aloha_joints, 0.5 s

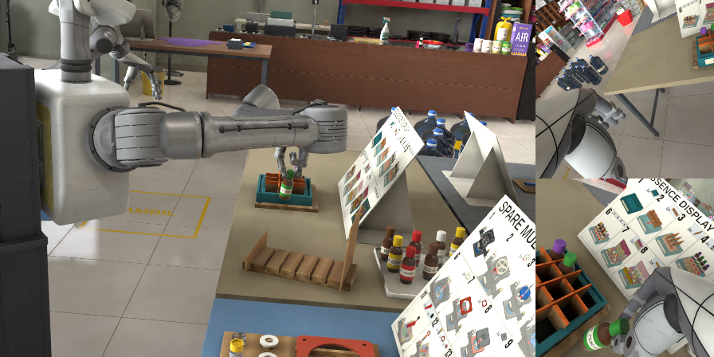R joints 86 39 -82 113 54 -95 111, 651 -36 123, 0 -1 -100, 95 -33 0, 7, tips 16 33 134, 17 66 136, 7 48 73, -11 44 65. L joints 2 74 35 133 79 -98 33, 453 500 246, 0 0 -100, -100 0 0, 104, tips 9 10 133, 25 -112 135, 7 -113 135, -11 -113 131. Torso joints 628. Base. Camera -430 -1271 655, 60 74 -32, 79 -61 7
[0.028, 1.284, 0.603, 2.314, 1.370, -1.704, 0.572, 1.00, 0.009, 0.010, 0.133, 0.025, -0.112, 0.135, 0.007, -0.113, 0.135, -0.011, -0.113, 0.131, 1.496, 0.678, -1.423, 1.966, 0.943, -1.652, 1.936, 0.07, 0.016, 0.033, 0.134, 0.017, 0.066, 0.136, 0.007, 0.048, 0.073, -0.011, 0.044, 0.065, 0.628, 0.000, 0.000, 0.000]

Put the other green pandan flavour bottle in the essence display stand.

[0.030, 1.286, 0.604, 2.314, 1.372, -1.705, 0.573, 1.00, 0.009, 0.010, 0.133, 0.025, -0.112, 0.135, 0.007, -0.113, 0.135, -0.011, -0.113, 0.131, 1.619, 0.578, -1.438, 1.700, 0.977, -1.474, 1.509, 0.00, 0.017, 0.042, 0.132, 0.018, 0.057, 0.133, 0.007, 0.048, 0.070, -0.011, 0.046, 0.061, 0.627, 0.000, 0.000, 0.000]
